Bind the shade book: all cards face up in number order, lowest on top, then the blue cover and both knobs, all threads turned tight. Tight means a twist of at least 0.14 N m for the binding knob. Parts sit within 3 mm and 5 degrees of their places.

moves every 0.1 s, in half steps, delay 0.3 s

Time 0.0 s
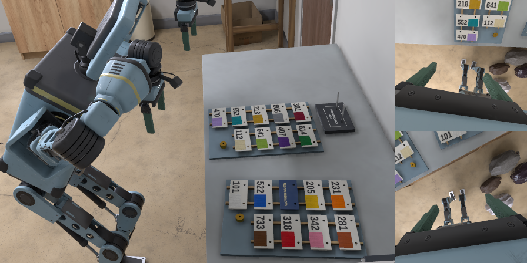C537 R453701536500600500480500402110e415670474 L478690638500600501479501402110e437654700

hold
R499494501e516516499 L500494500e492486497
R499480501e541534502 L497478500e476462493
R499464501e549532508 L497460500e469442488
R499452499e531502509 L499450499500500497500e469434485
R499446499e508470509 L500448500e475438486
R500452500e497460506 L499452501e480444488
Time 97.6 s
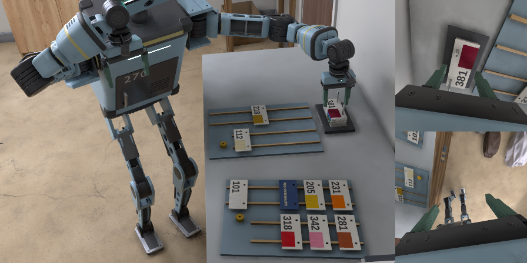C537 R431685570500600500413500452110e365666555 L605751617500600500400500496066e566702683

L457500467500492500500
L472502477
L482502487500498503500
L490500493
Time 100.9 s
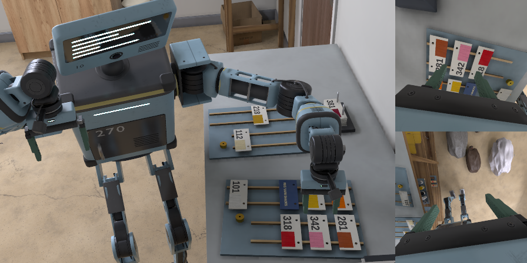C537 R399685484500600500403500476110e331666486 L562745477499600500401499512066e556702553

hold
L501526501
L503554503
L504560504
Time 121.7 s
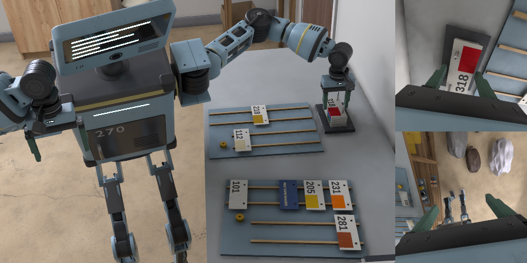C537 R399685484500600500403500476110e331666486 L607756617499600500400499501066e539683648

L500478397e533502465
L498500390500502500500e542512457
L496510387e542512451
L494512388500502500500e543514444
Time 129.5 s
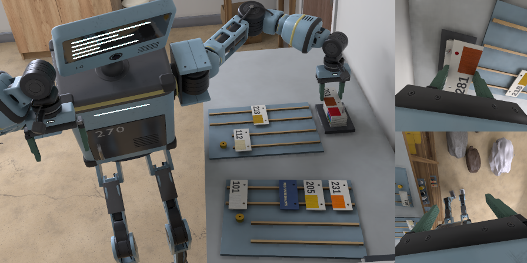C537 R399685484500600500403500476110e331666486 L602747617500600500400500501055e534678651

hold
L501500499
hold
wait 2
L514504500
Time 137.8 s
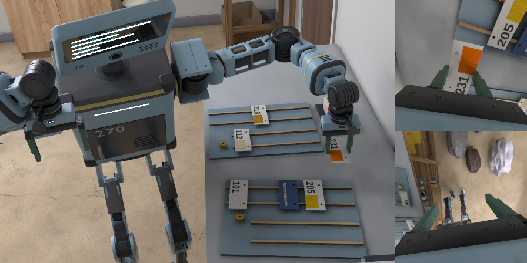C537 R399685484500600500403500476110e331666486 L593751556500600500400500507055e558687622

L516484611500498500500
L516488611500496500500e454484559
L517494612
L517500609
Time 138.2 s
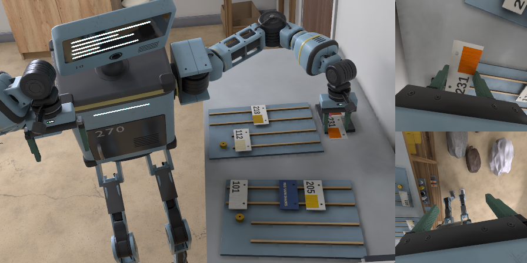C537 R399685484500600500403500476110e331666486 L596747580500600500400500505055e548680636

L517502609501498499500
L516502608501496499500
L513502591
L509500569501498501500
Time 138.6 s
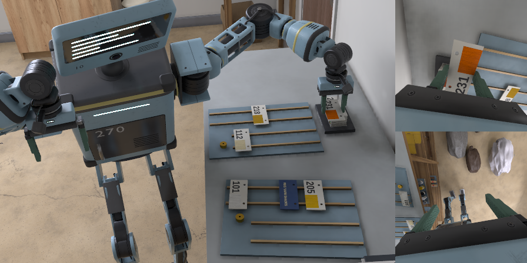C537 R399685484500600500403500476110e331666486 L599747601500600500400500503055e539678647

L507500544e491510511
L504500524e494510508
L501500510e497502503
hold
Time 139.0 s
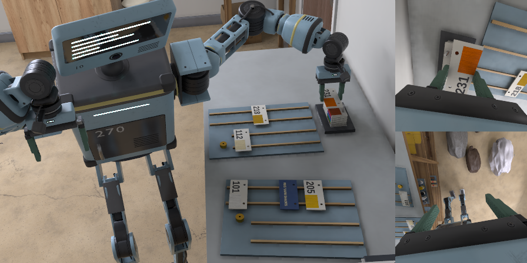C537 R399685484500600500403500476110e331666486 L601747616499600500400499501055e534678651

hold
hold
hold
hold
hold
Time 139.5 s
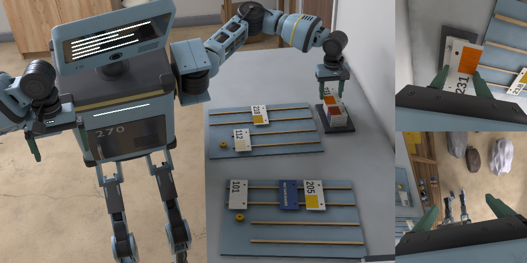C537 R399685484500600500403500476110e331666486 L601747618500600500400500501055e534678652

L514504500
L528508500
L527508499
L518508499
L508510500
L501514501
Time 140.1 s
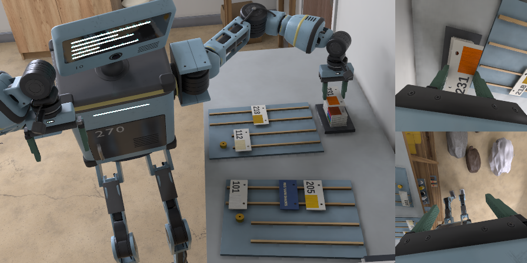C537 R399685484500600500403500476110e331666486 L606749618499600500400499501055e537680649

L500516500
L500518500
L500518500
L500518500
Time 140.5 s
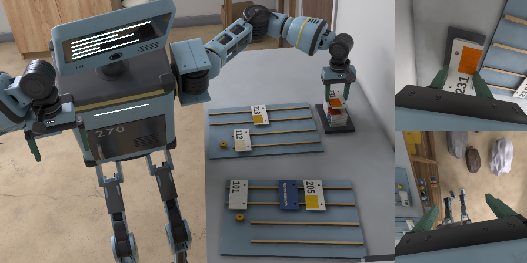C537 R399685484500600500403500476110e331666486 L607752618499600500400499501055e538681648

L500518500
L500518500
L500512500
hold
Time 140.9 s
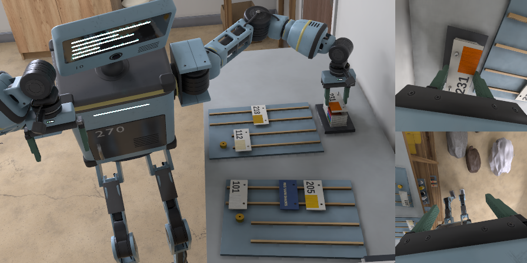C537 R399685484500600500403500476110e331666486 L607755618499600500400499501055e539682648

hold
L500500500500500500511
hold
hold
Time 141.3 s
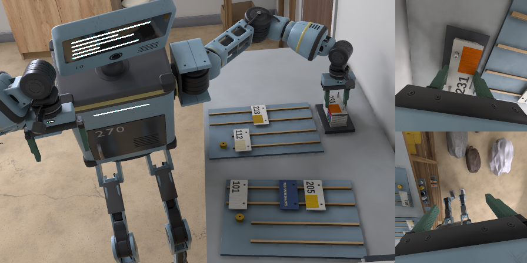C537 R399685484500600500403500476110e331666486 L607757618500600500400500501055e539683648

hold
L499496499
L494472494500502500500
L487446487500506500500
L471442470500512500500
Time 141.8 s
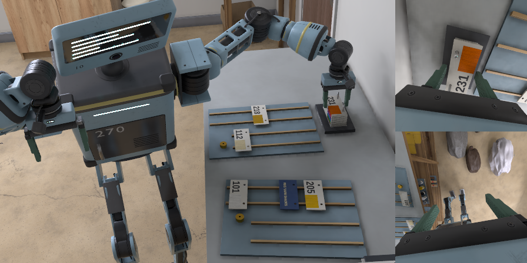C537 R399685484500600500403500476110e331666486 L607757618500600500400500501066e539682648

L452454451500516500500
L443476441500518500500
L437492436500520500500
L432500430499520501500e493500507
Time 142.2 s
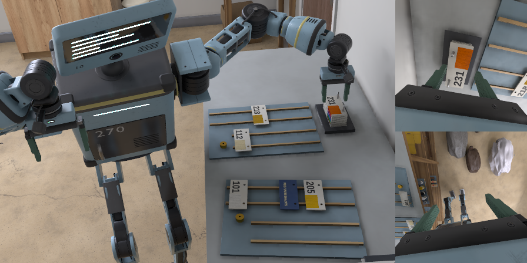C537 R399685484500600500403500476110e331666486 L601746611500600500400500509066e535677650

L430502426499516501500
L430502426500514500500
L429502424500516500500
L427502426499516501500
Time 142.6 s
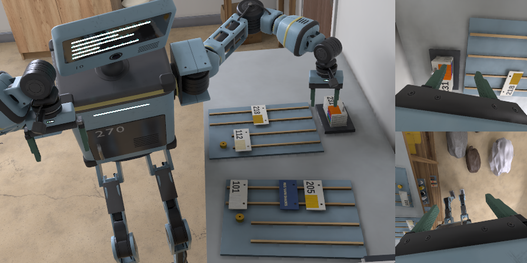C537 R399685484500600500403500476110e331666486 L586745596500600500403500523066e534676651

L427502426499516501500e521506482
L430502426499516501500e527510476
L433502428499514501500e533510468
L446502444500512500500e529508472
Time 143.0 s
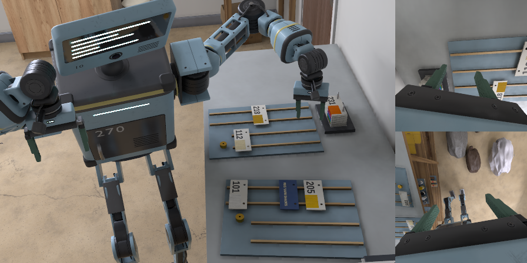C537 R399685484500600500403500476110e331666486 L570745580500600500406500534066e537675648

L461502460500510500500
L475502474
L486500486499502501500
L493500493
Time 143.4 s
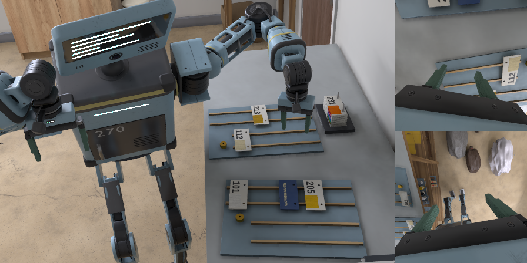C537 R399685483500600500403500476110e331666486 L559746569501600500409501542066e543677642

hold
hold
hold
B499499504
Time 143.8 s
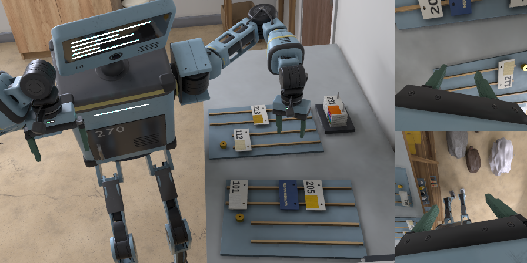C537 R399685484500600500403500476110e331666486 L556746566500600500410500544066e544677641

B498497515
B497493530
B496490545
B495487557
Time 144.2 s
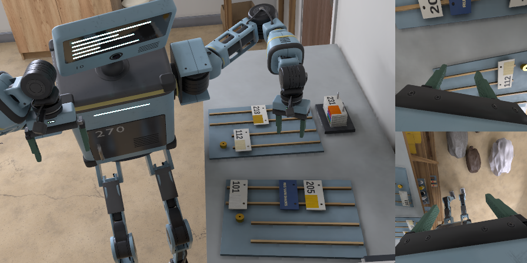C537 R401685483500600500404500473110e332666485 L556746570500600500409500541066e543677644

B494485566
B493484570
B493484571
B494485567
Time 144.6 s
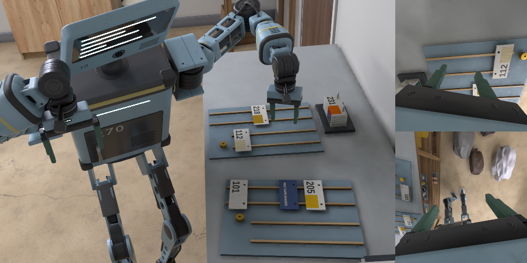C537 R412685483500600500409500459110e345666473 L552746592500600500404500527066e527677664

B495486559
B496489547
B497492534
B498496519
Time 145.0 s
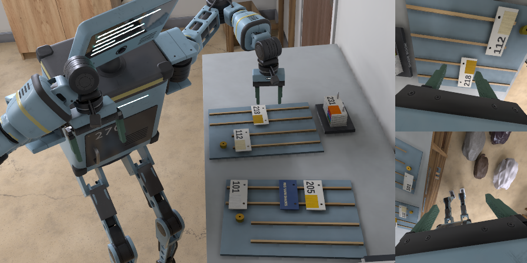C537 R426685485500600500419500442110e363666462 L542746620500600499400500507066e502677685

hold
hold
hold
hold
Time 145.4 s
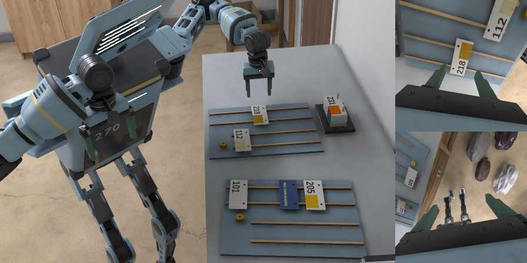C537 R431685486500600500423500436110e369666459 L537746629500600500400500501066e493677691

hold
hold
hold
L500526500
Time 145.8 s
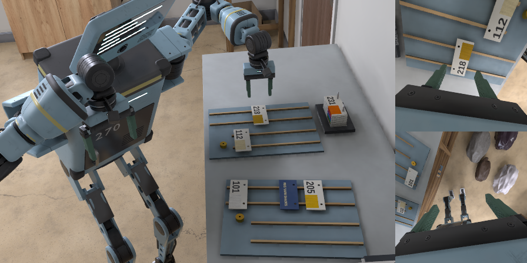C537 R431685486500600500423500437110e369666459 L538746629500600500400500501066e494677691

L501552499
L501558499
L501546499500502500500
L500532500
L500518500
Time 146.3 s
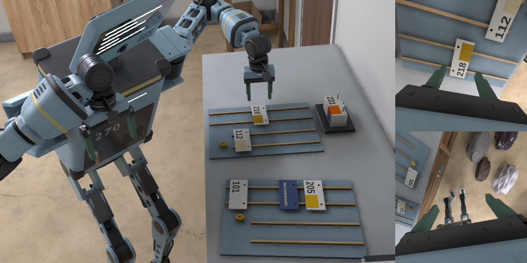C537 R431685486500600500423500437110e369666459 L538753629500600500400500501066e496678690

L500508500
hold
hold
L500500500
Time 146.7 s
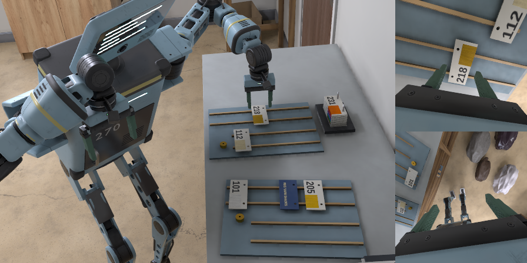C537 R431685486500600500423500437110e369666459 L538759629500600500400500501066e498678689

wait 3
L499520501
L499540501e513512496
L500544503500498500500
L501536501
L500528500
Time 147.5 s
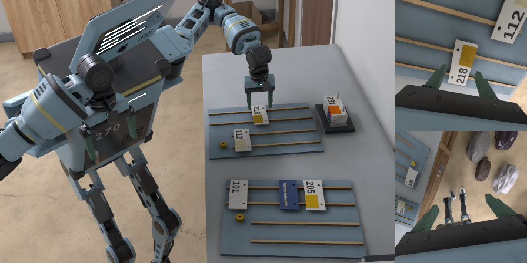C537 R431685486500600500423500437110e369666459 L537762629500600500400500501066e499679689

L499518499
L500508500
hold
hold
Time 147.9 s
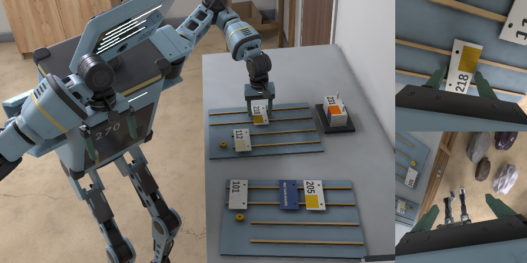C537 R431685486500600500423500437110e369666459 L538770629500600500400500501066e501680688

L500500500500500500482
hold
hold
hold
L500494500
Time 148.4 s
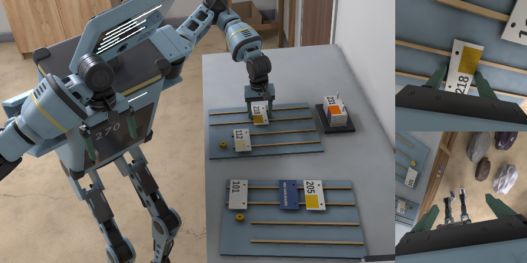C537 R431685486500600500423500437110e369666459 L538770629500600500400500501059e502680688

L501468499500500500492
L509440497
L538428493e500504500
L571432487e524520490
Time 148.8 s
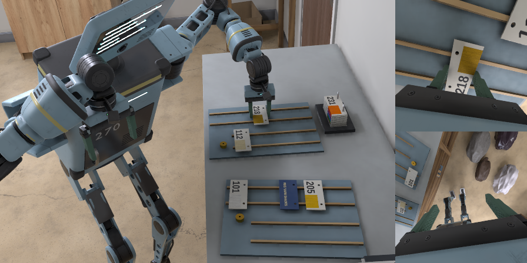C537 R431685486500600500423500437110e369666459 L538767629500600500400500501055e501679688

L589444483
L596452484
L601464483
L602476481
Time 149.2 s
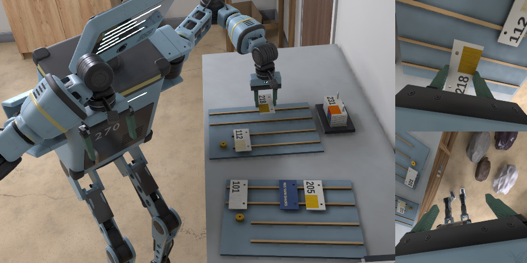C537 R431685486500600500423500437110e369666459 L548754627500600500400500501055e505682686

L608488481
L608498481501498499500
L609502480
L606504483
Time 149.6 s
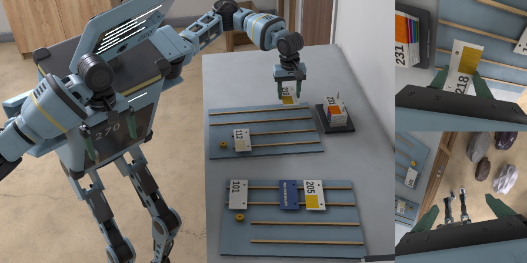C537 R431685486500600500423500437110e369666459 L573747623499600500400499501055e518688676

L589504485
L565502489
L541502493
L524502496501500499500
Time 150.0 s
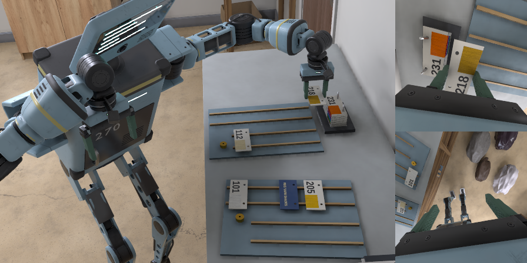C537 R431685486500600500423500437110e369666459 L593747619499600499400499500055e531697661

L513500499
hold
hold
hold
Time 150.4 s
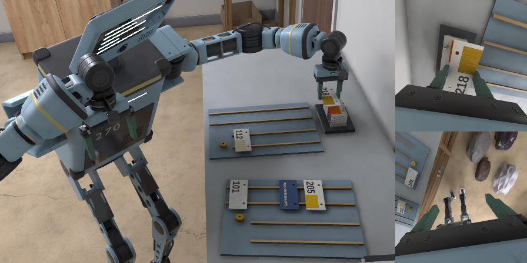C537 R431685486500600500423500437110e369666459 L601747618500600500400500500055e534699655

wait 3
L516502502
L530506502
L527508499
L518508499
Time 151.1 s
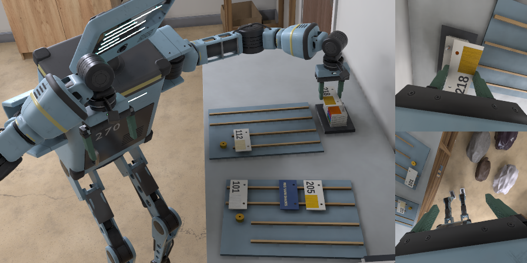C537 R431685486500600500423500437110e369666459 L602747618500600500400500500055e535700654

L510510502
L504514501
L500518500
L500518500
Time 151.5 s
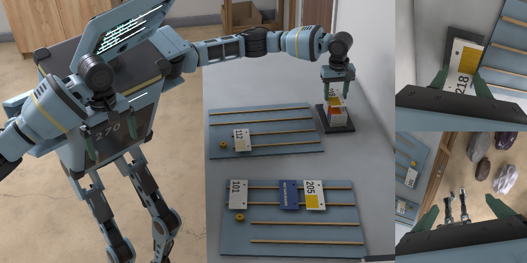C537 R431685486500600500423500437110e369666459 L607749618500600500400500500055e537701649

L500516500
L500516500
L500516500
L500514500
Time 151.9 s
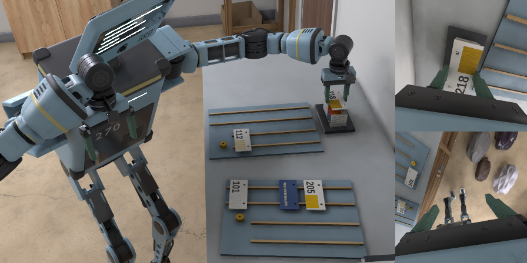C537 R431685486500600500423500437110e369666459 L607753618500600500400500500055e537702649

hold
hold
hold
L500500500500500500511
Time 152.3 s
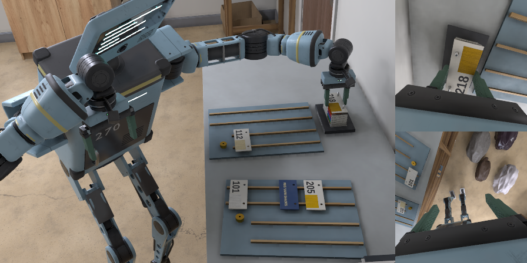C537 R431685486500600500423500437110e369666459 L607756618500600500400500500055e537703649

hold
hold
hold
L499484496
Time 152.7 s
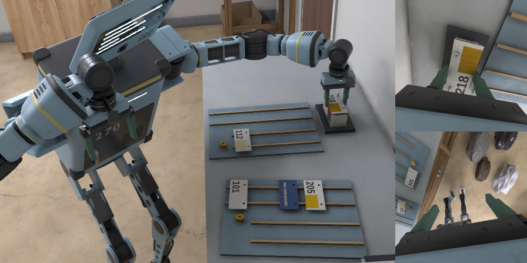C537 R431685486500600500423500437110e369666459 L607756618500600500400500500066e537703649

L494458489500502500500
L486446466
L475456437500504500500
L467478415e510496479
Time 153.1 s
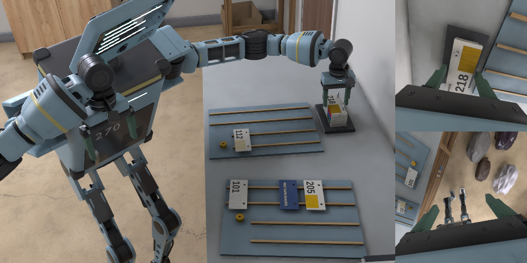C537 R431685486500600500423500437110e369666459 L607753617500600500400500500066e537702649

L463496405501502501500
L462508401
L463512402500502500500
L462514403500504500500
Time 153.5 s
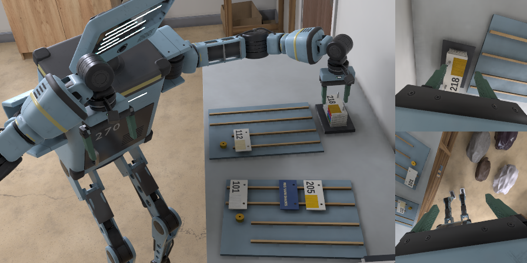C537 R431685486500600500423500437110e369666459 L601746603500600500400500502066e538701645

L462514403499504501500
L463516405499504501500
L462516403e509510444
L462518403500502500500
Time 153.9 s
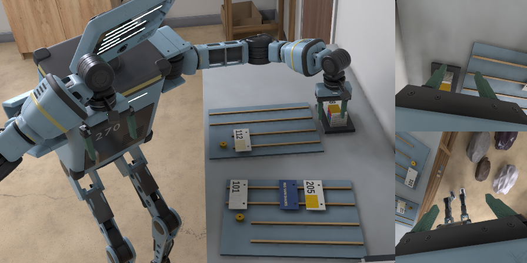C537 R431685486500600500423500437110e369666459 L593748582500600501400500505066e541705636

L463516405499502499500
L463518402500504500500
L463516405500504500500
L463516405
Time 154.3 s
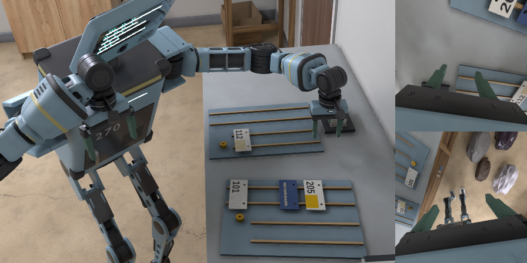C537 R431685486500600500423500437110e369666459 L585752561500600501400500507066e542708623

L462516403500502500500
L463516405500504500500e487502421
L463516405
L467512418499502499500
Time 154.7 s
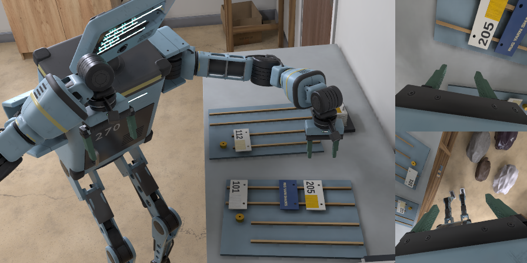C537 R431685486500600500423500437110e369666459 L576756537500600501400500509066e541711605

L474510436
L485508459
L490504476
L495502486500502500500
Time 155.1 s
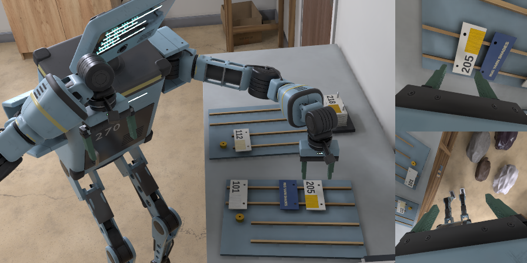C537 R431685486500600500423500437110e369666459 L569759520500600501401500511066e537711590

hold
hold
hold
hold
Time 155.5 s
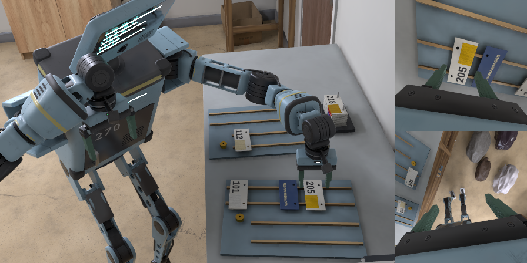C537 R431685486500600500423500437110e369666459 L567759516500600501401500512066e536711586

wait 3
L500520500
L501538499
L501544499
L501536499
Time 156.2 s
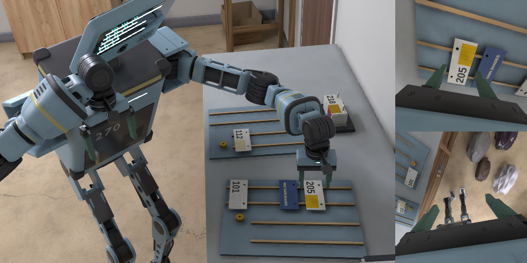C537 R431685486500600500423500437110e369666459 L567759516500600500401500512066e536711586

L501526501
L500518500
L500510500
hold
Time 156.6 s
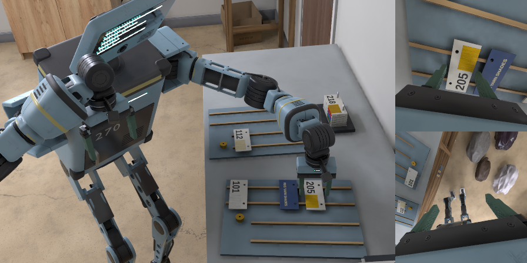C537 R431685486500600500423500437110e369666459 L567768516500600500401500512066e535715585

hold
L500498500500498500482
hold
L500500500
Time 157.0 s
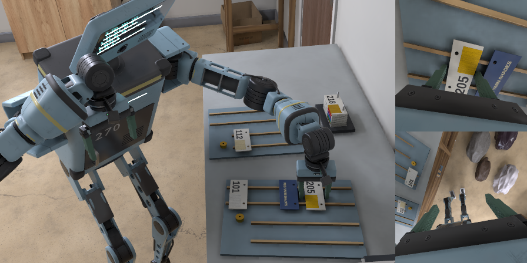C537 R431685486500600500423500437110e369666459 L567770516500600500401500512066e535715585

hold
L500496500
L501470501500500500492
L504444510
L515440538500498500500
